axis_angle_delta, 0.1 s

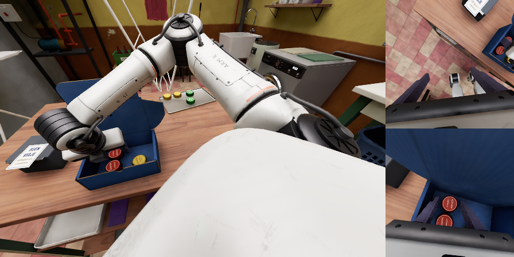R 508 -154 824, 40 -25 -88, -54 -84 0, 66. L 441 155 1001, 0 0 -100, 0 -100 0, 128. Base. Head -57 43. Camera 115 -70 1214, 40 -61 -68, -84 -54 0

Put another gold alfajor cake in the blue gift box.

right position: 0.0 0.0 0.7; rotation: 0.53 -0.54 0.65 0.2
left position: 0.0 0.0 0.0
